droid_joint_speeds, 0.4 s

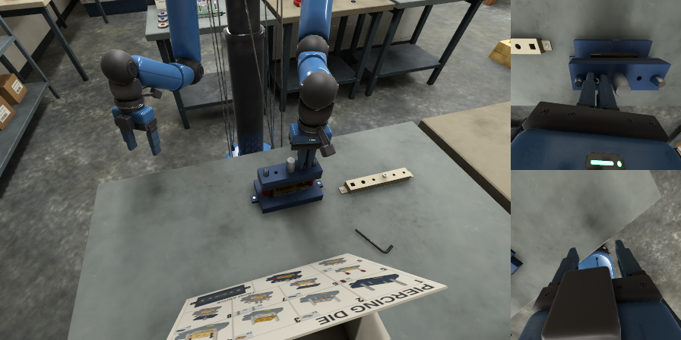R joints 30 7 119 0 -113 0, 431 -418 151, 18 -10 -98, -50 -87 0, 70. L joints -21 34 74 0 -108 -168, 591 16 134, 0 0 -100, -17 -99 0, 11. Torso joints 767. Base. Camera 996 -209 645, -62 13 -77, 24 97 -3

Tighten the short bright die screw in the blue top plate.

[0.00, 0.00, 0.00, 0.00, 0.00, 0.00, 0.26, -0.01, 0.01, -0.01, -0.02, -0.01, 0.00, 0.72, 0.000, 0.000, 0.000, 0.000]
